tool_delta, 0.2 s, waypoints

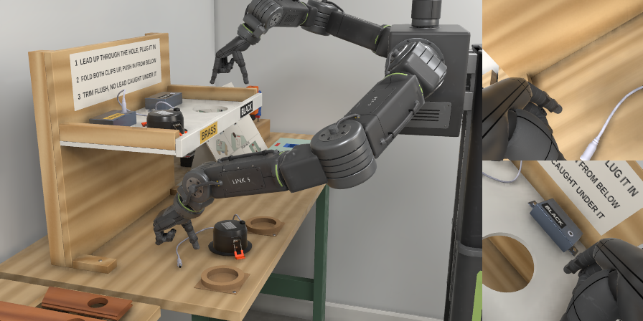R -36 233 1560, 0 100 0, -99 0 14, 55, tips 12 -7 104, 12 83 106, 5 36 62, -9 34 55, -18 33 50. L -147 532 1186, 9 97 24, 95 -1 -30, 54, tips 13 7 104, 13 -82 106, 5 -37 62, -8 -34 56, -18 -33 50. Base. Camera 588, 0 28 96, 100 1 0

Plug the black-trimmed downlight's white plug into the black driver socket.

R513508512498497476482t500514489i500490490m500500500r500500500l500500501 L490505510505500484482t500486489i500510489m500500500r500500500l500500500 B500500500
